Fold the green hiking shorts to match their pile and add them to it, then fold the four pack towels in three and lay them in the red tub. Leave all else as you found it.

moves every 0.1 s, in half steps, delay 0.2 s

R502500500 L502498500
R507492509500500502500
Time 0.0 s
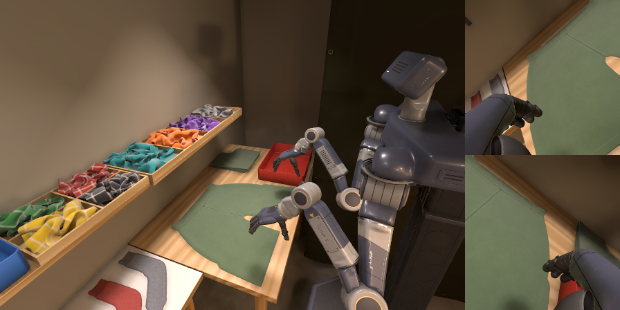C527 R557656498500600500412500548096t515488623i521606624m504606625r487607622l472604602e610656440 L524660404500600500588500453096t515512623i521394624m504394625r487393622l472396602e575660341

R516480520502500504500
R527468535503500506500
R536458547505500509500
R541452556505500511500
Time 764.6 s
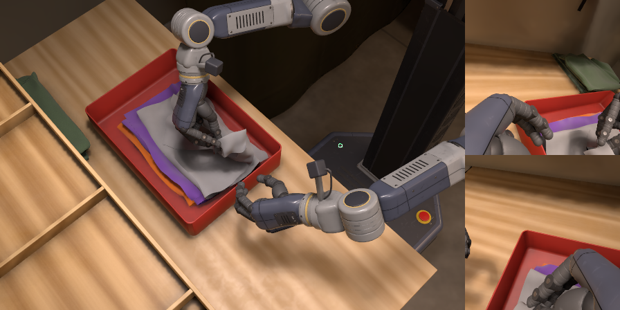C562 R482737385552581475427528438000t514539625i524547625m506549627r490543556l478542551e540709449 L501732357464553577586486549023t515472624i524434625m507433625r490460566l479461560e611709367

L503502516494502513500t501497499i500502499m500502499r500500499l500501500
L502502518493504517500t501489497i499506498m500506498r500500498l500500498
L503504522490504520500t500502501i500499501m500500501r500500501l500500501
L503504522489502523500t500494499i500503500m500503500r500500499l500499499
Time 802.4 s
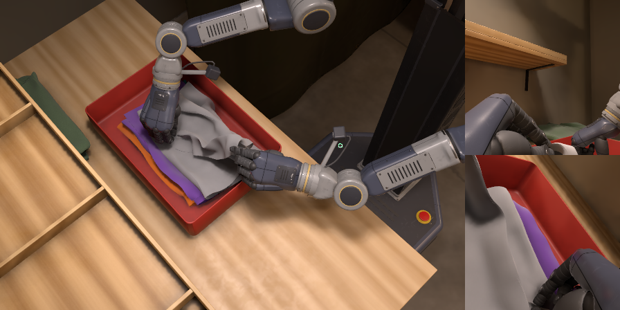C562 R454766404500600499468499405000t516537623i517552623m506544572r491540564l479539558e533708449 L494737378429543557567567532000t515457625i516445626m506455563r490457556l478458551e617709373

Rt502517494i503484493m500500497r499500497l500500498
Rt501512496i502488495m500500497l500500498
Rt501510497i502491497m500500497r500500497l500501498
Rt500506498i501494498m500500497r500501497l500501498
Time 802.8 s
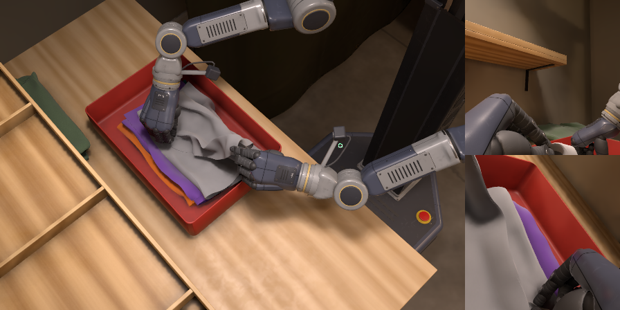C562 R454766404500600499468498405000t515537623i517552624m506544568r490540560l479540554e533708449 L494737378429543557567567532000t515457625i516445626m506455563r490457556l478458551e617709373

Rt500504499i500496499m500500497l500501498
Rt501516495i502486494m500500499r500502499 Li511547468
Rt504530486i506473485
R500500500t505539478i508465476
Rm500500499r499501499
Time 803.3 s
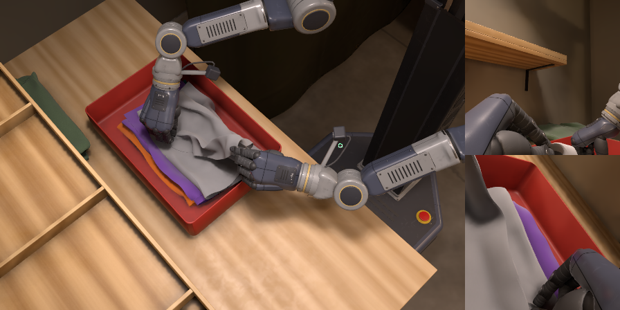C562 R454765404500600499468498405000t515537623i517552624m506544565r490542557l478541552e533708449 L494737378429543557567567532000t515457625i516445626m506455563r490457556l478458551e617709373

R502500499i508464476l500501499
Rt505539477i508464475m500501498
Rt506539477
Ri509463475
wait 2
Rr500500499
R501498502500502500500
R501492502500504500500
R501484504500506500500
R500474506502508499500
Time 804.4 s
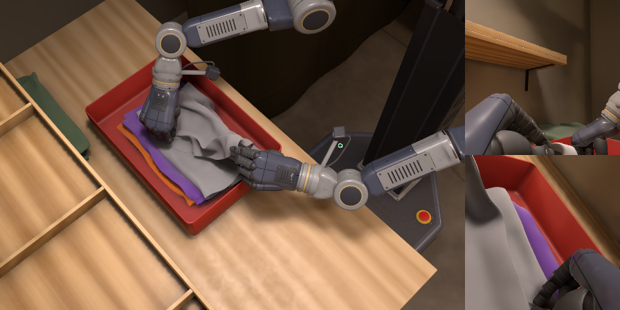C562 R454765404500600499467499406000t515538623i517552624m506545563r490543556l478542551e534708449 L494737378429543557567567532000t515457625i516445626m506455563r490457556l478458551e617709373

R500468506502508499500
R501472504502508499500
R501480504502506499500
hold
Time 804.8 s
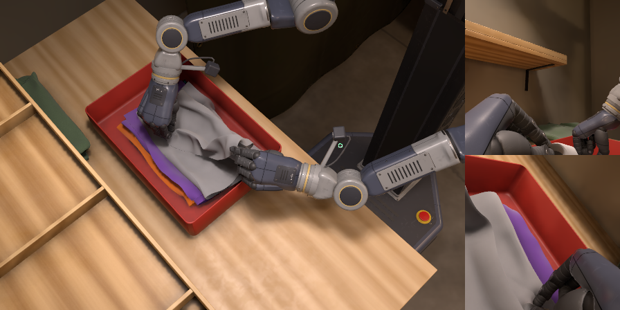C562 R453760405500600500461500408000t515538623i517552624m506545563r490543556l478542551e535708450 L494737378429543557567567532000t515457625i516445626m506455563r490457556l478458551e617709373

R501496502 Li511547468
hold
hold
hold
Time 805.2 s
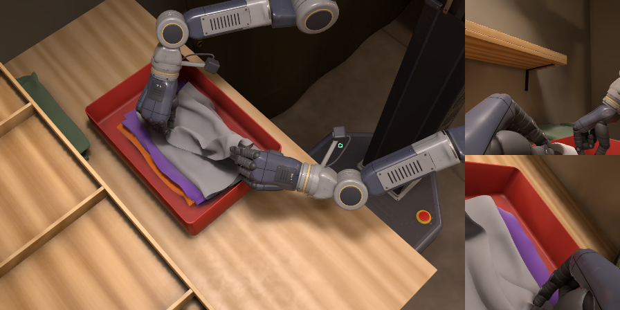C562 R453758406500600500460500408000t515538623i517552624m506545563r490543556l478542551e535708450 L494737378429543557567567532000t515457625i516445626m506455563r490457556l478458551e617709373

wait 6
R499492504498504501500 L502496499499500498500
R496486512498508501500 L499494498501502496500
R491480518499510503500 L499492498501502496500
R488474521497512503500 L499488498498502494500
R487468524497514503500 L497486499497504492500
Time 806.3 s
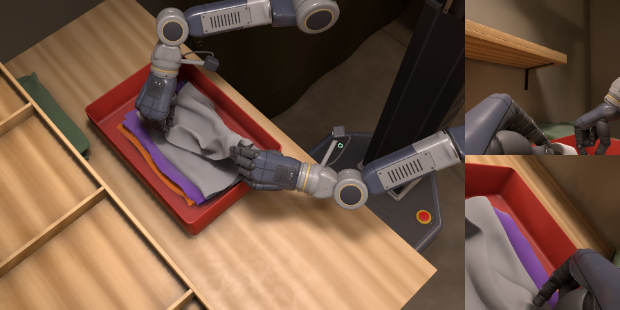C562 R452756407500600499456499410000t515538623i517552624m506545563r490543556l478542551e536708450 L494737378431544557568566532000t515457625i516445626m506455563r490457556l478458551e617709373

R488466525496516501500 L495484498497504492500
R490464525496516501500 L494480496497504492500
R493464523497516503500 L497480497497504491500i511547468
R496462520495516504500 L497478497497504491500
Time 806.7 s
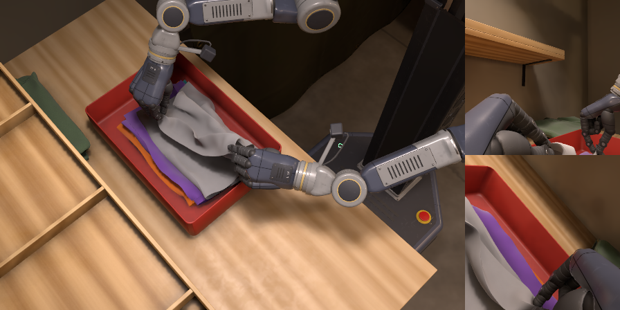C562 R449749412498600497446496416000t515538623i517552624m506545563r490543556l478542551e537709450 L493734378435549558573562529000t515457625i516445626m506455563r490457556l478458551e616709373

R498460520495516504500 L497476497497502491500
R498458520495514504500 L495472498495502491500
R500458519496514506500 L495470498495502491500
R505456520494514506500 L494468496496502489500
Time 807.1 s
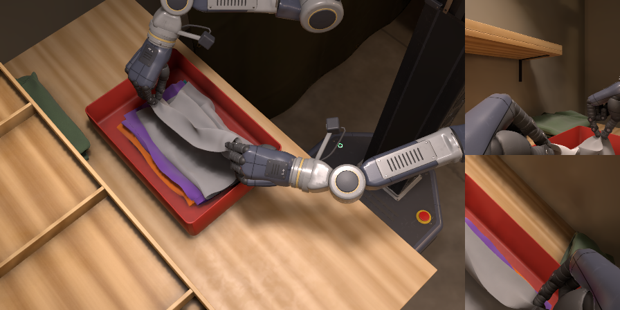C562 R447741417494600494437491423000t515538623i517552624m506545563r490543556l478542551e539709451 L492729377440555558578557526000t515456625i516445626m506455563r490457556l478458551e616709372

R507456521494514506500 L494468496496502489500
R509456520496514506500 L495466498495502491500
R513456519495512504500 L496464499495502491500
R512458517495512504500 L497466497495502491500
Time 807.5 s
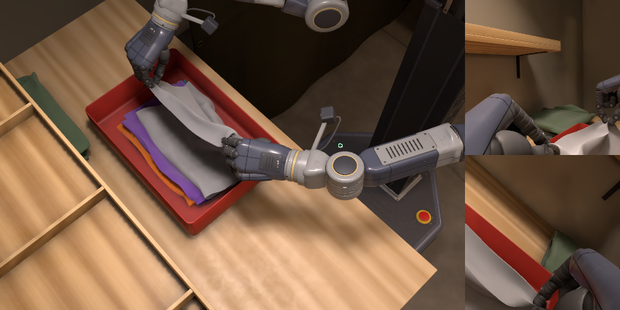C562 R448731421489599490429485431000t515538623i517552624m506545563r490543556l478542551e543709451 L490723376446562557583552522000t514456625i516445626m506455563r490457556l478458551e613709370

R512462515495510504500 L497468497497502491500i511547468
R510470511497508503500 L497474499497502492500
R509478507499506503500 L498480501e490498484
R506488504 L500488500499500498500
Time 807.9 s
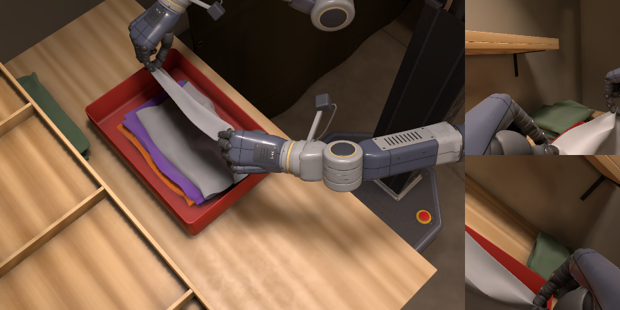C562 R450722425485598488424480438000t515538623i517552624m506545563r490543556l478542551e545709452 L489716376451567556586547519000t514455625i516445627m506455563r490457556l478458551e610709368

hold
Lt507456473
hold
hold
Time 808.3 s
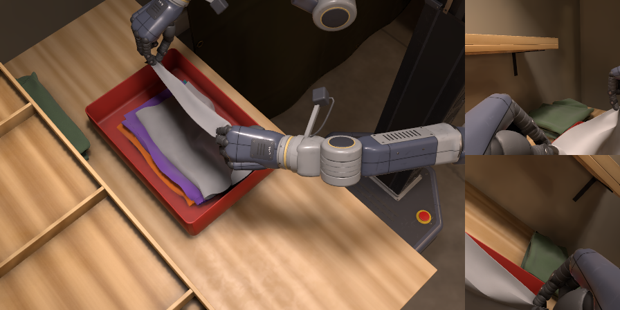C562 R450720425484598488423480439000t515538623i517552624m506545563r490543556l478542551e546709452 L489714376452568556587545519000t514455625i516444627m506455563r490457556l478458551e610709366

hold
hold
hold
hold
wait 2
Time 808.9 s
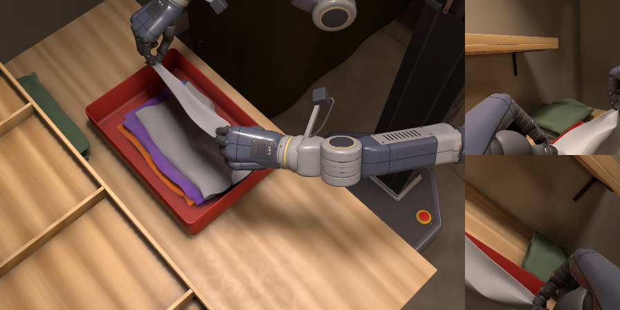C562 R450720425484598488423480439000t515538623i517552624m506545563r490543556l478542551e546709452 L489714376453568556587545519000t514454625i516444627m506455563r490457556l478458551e610709366

hold
hold
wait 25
Li511549468
hold
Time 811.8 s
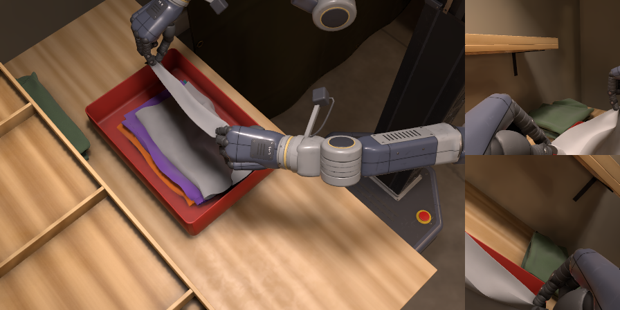C562 R450720425484598488423480439000t515538623i517552624m506545563r490543556l478542551e546709452 L489714376452568556587545519000t513454624i516443627m506455562r490457556l478458551e610709366

hold
hold
hold
hold
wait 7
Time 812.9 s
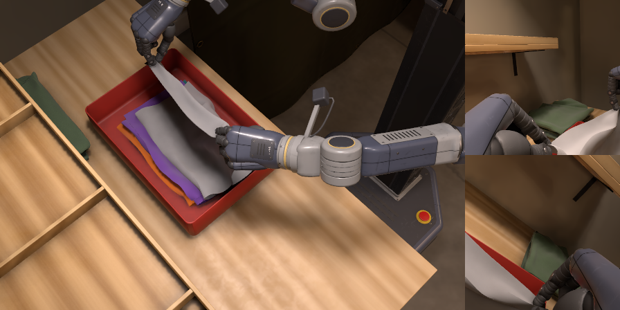C562 R450720425484598488423480439000t515538623i517552624m506545563r490543556l478542551e546709452 L489714376452568556587545519000t513454624i516443627m506455562r490457556l478458551e610709366

hold
hold
hold
hold
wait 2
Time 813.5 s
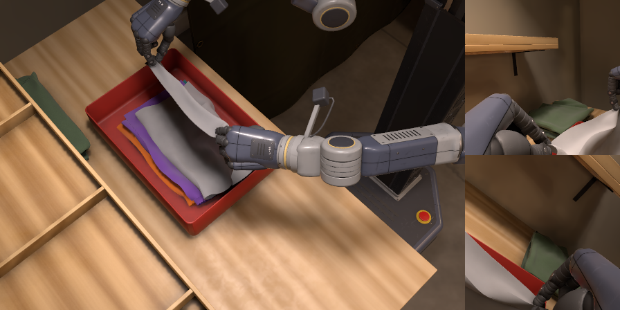C562 R450720425484598488423480439000t515538623i517552624m506545563r490543556l478542551e546709452 L489714376452568556587545519000t513453624i516443627m506455562r490457556l478458551e610709366

hold
hold
hold
hold
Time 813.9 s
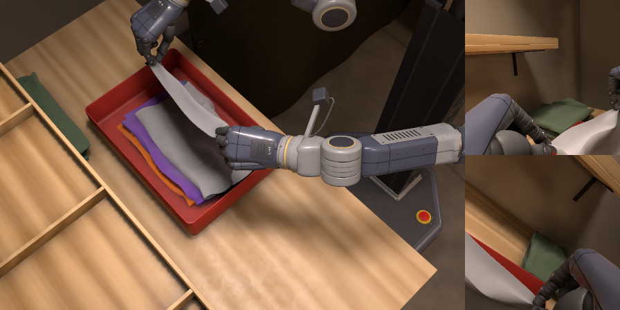C562 R450720425484598488423480439000t515538623i517552624m506545563r490543556l478542551e546709452 L489714376452568556587545519000t513453624i516443627m506455562r490457556l478458551e610709366

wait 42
R505492502498502501500 L505490502
R508484506 L509482507497500499500
R511476509500502500500 L515472512497500497500
R515472512 L518466515496500495500
R519472517500502500500 L522464520496502495500
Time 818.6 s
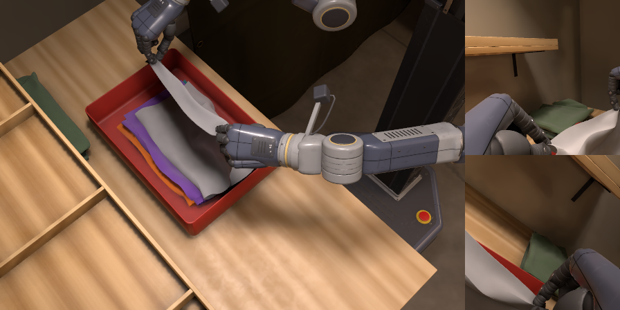C562 R451718426484598487423479440000t515538623i517552624m506545563r490543556l478542551e546709452 L490712377453569555587545518000t513453624i516443627m506455562r490457556l478458551e610709367

R522476520500504500500 L526468525496502495500
R525484523 L529476530494502494500
R528490526502502499500 L533484533494502494500
R529496530503502497500 L535492533495502493500i511550467
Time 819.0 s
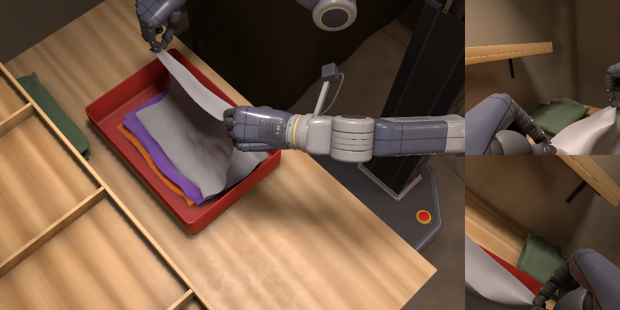C562 R455713430483598488421479442000t515538623i517552624m506545563r490543556l478542551e548709452 L494705381456573553589542516000t513452624i516443627m506455562r490457556l478458551e612709368

R531502529502500495500 L535498534498504494500
R529508528504500494500 L534506531498502494500
R526514527504500494500 L531516527498502494500
R522520522504500494500 L525528523
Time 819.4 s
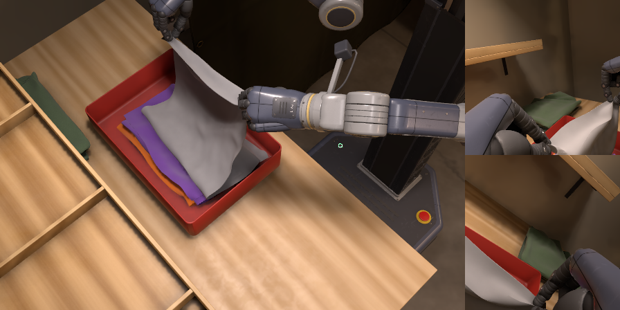C562 R461713436486598489420482442000t515538623i517552624m506545563r490543556l478542551e552709452 L502704389461576551592538514000t513452624i516442627m506455562r490457556l478458551e616709372

R517526518504500494500 L521538518501500497500
R511530513504500494500 L515542512501500496500
R507532508504500494500 L509544507
R503536503 L505546502501500497500
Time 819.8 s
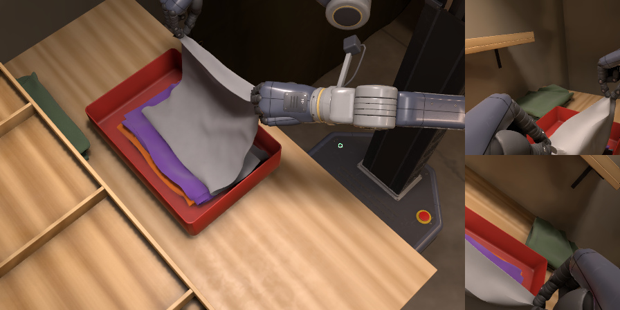C562 R466718441490599493420488442000t515538623i517552624m506545563r490543556l478542551e555709452 L507711393463578551593535513000t513452624i516442627m506455562r490457556l478458551e622709376

R500538500501500497500 L502548499501500496500
R500536500501500497500 L502542499
R500532500504500499500 L503538501499500498500
R500526500 L503532501i511550467
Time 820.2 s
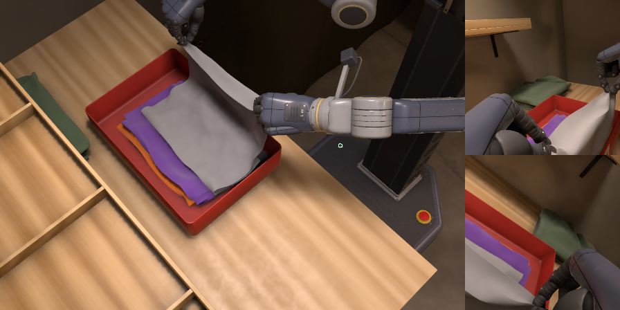C562 R466726442493600495419492442000t515538623i517552624m506545563r490543556l478542551e558708452 L507721394466578552594532513000t513452624i516442627m506455562r490457556l478458551e624709378

R500520500 L502524499499500498500
R500510500500500500500
hold
L504498501
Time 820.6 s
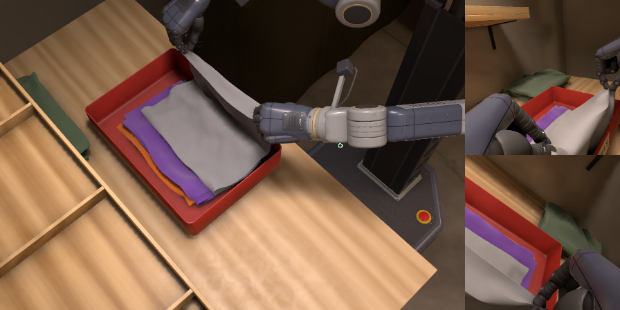C562 R465732442494600496419493441000t515538623i517552624m506545563r490543556l478542551e559708453 L507728394467579552594531513000t513452624i516442627m506455562r490457556l478458551e625709378

hold
L503500501
hold
R503498501
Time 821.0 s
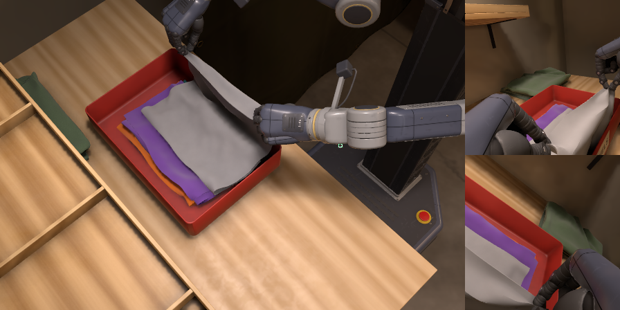C562 R465732442494600496419493441000t515538623i517552624m506545563r490543556l478542551e559708453 L507728394467579551594531513000t512452624i516442627m506455562r490457556l478458551e625709378

hold
hold
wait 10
R496500495 L495498493500498500500
R488500489 L489500487
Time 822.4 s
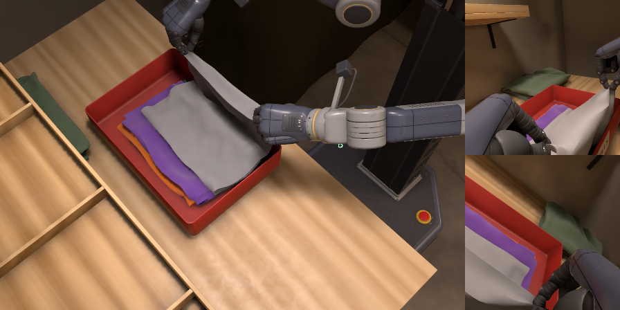C562 R465732442494600496419493441000t515538623i517552624m506545563r490543556l478542551e559708453 L507728394467579551594531513000t512452624i516442627m506455562r490457556l478458551e625709378

R481502483501500497500 L480502479497500499500
R476506479 L474504475
R472508474502500499500 L471506472497498499500
R470510474502500499500 L471508470496498499500
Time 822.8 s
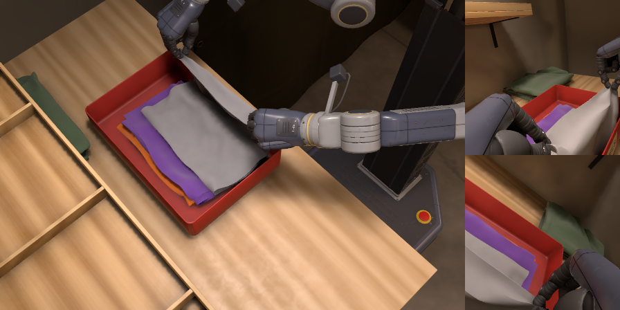C562 R461733438496600497419495441000t515538623i517552624m506545563r490543556l478542551e555709453 L503729390467580551594531513000t512452624i516442627m506455562r490457556l478458551e620709375

R472512474 L471510470495498498500
R473514476502500499500 L471512470t509460475
R473516476501500497500 L471514472497498499500
R473518476 L471516472495498498500
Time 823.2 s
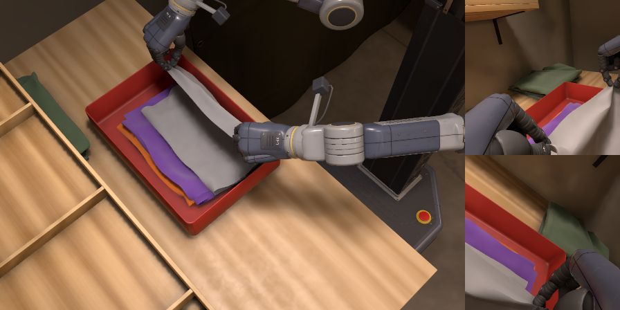C562 R454736432497600498419496441000t515538623i517552624m506545563r490543556l478542551e548709452 L495731383468582548595529513000t512451624i516442627m506455562r490457556l478458551e613709369

R473522478502500499500 L471520472495498498500i511550467
R476524479 L474522473495498498500
R478526478502498499500 L476524472495498498500
R478530480 L476526474495498498500
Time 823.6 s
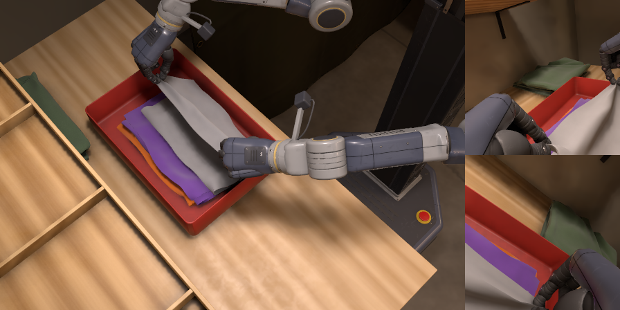C562 R448742427499600499419498441000t515538623i517552624m506545563r490543556l478542551e542709451 L489736377469584545595528513000t512451624i516442627m506455562r490457556l478458551e606708364

R479532482502500499500 L478530478495498498500
R480534484502500499500 L480532479495498498500
R482536485502498499500 L483534482495496498500
R485538486502498499500 L487536486492496496500
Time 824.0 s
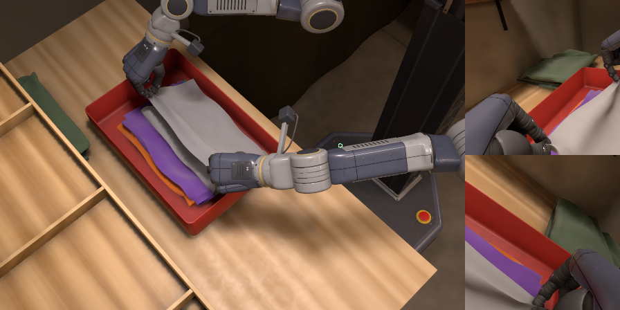C562 R443749422500600500420500440000t515538623i517552624m506545563r490543556l478542551e537709450 L483743372471586542596526513000t512451623i516442627m506455562r490457556l478458551e600706361

R489538491501498497500 L490536489492496496500
R489534493501498497500 L492534490492496496500
R492528496502500499500 L496528495494496496500
R497520497503500501500 L499518496
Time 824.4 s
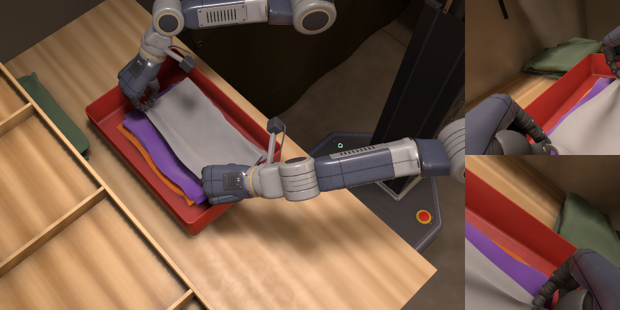C562 R440758419503600501421503439000t515538623i517552624m506545563r490543556l478542551e533708449 L480751369473589537596523514000t512451623i516442627m506455562r490457556l478458551e596705359

L501510497498498501500
R503500501
hold
hold
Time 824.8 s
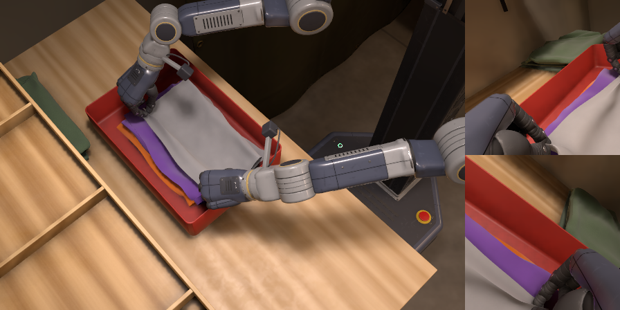C562 R439761419503600502421503439000t515538623i517552624m506545563r490543556l478542551e532708449 L479754368473589536596523515000t512451623i516442627m506455562r490457556l478458551e595704359

R501508502 L501500497
R501514502 L501502496
R501510502500500500500 L501500496i511551467
hold
R503498503 L504498499
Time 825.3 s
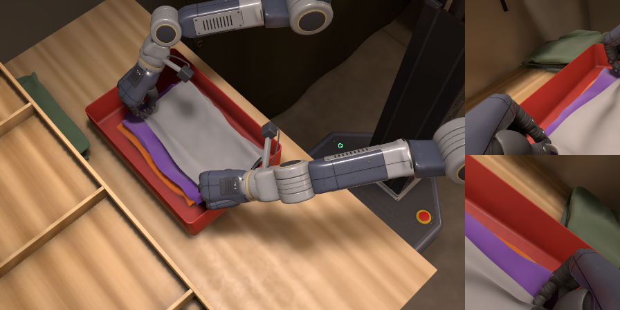C562 R439763419503600502421503439000t515538623i517552624m506545563r490543556l478542551e532708449 L479755368473589536596523515000t512451623i516442627m506455562r490457556l478458551e594704359

hold
hold
R501500502t506538479i508463475 L501498497t509461476i510548470
R500500500t504528487i505474485m500500502r500499502l500499501 L497498497t507473485i508540479m500500502r500501502l501501501
R497500499t502505497i501497497m500499507r500498507l501499503 L494498496t504497497i502517493m500502507r500501503l501501502
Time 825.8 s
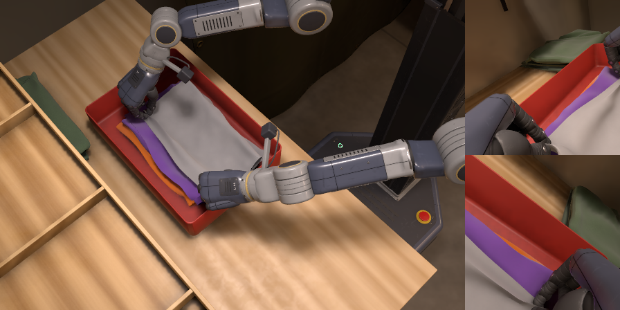C562 R439763419503600502421503439000t515538623i517552624m506545563r490543556l478542551e532708449 L478755368473589536596523515000t512451623i516441627m506455562r490457556l478458551e594704359

R497500497t500488501i498515501r500498506l501497506 L494498496t503516501i500498498m500503509r500502508l501502507
R497498497t500485501i497518501l501498507 L494498494t503517501i499495498m500501508r500502507
R497496497t500484502i498517502m500500502r500500502 L492496490t504516500i499493498m500500505
R498498494t500493501i499507501m500500502r500500502 L491494486t501508500i499495500r500500502l500500502
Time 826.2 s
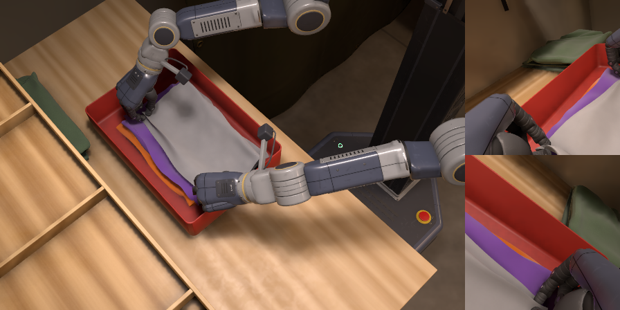C562 R437763418503600502421504439008t515530623i516563625m506544570r490540562l479539557e531708448 L476755367473590535596523515000t514463624i516442625m506457571r490459563l479460557e592703358

R498498494t500499500i500501500m500500502r500500502 L492494484t500501500i500499501r500500502
R497498497t500501500i500499500m500500502r500500502 L493492481m500500501
R497494497m500500502r500500502 L493488481
R499488496 L496488482t500499500
